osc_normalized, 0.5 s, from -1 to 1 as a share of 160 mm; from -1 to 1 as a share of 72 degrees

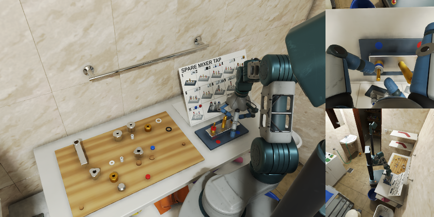R 147 -478 69, 0 0 -100, 98 21 0, 33, tips 0 -26 127, 124 0 139, 0 26 128, -123 0 139. Base. Camera 55 463 916, 34 -66 -67, -88 -47 2

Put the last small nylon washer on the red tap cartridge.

[0.194, 0.229, 0.306, 0.000, 0.000, 0.000, 0.58, 0.000, 0.000, 0.000, 0.000, 0.000, 0.000, 0.000, 0.000, 0.000, 0.000, 0.000, 0.000, 0.000, 0.000, 0.000]
